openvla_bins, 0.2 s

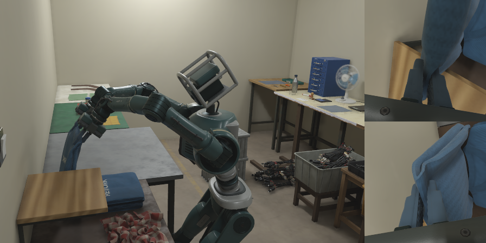R -497 36 1618, -63 78 3, 72 56 41, 8. L -436 90 1449, -63 77 3, 72 57 40, 8. Base. Camera 1639, 2 -96 -29

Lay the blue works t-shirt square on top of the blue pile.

135 132 132 129 128 127 10 134 132 131 129 129 127 13 128 128 128
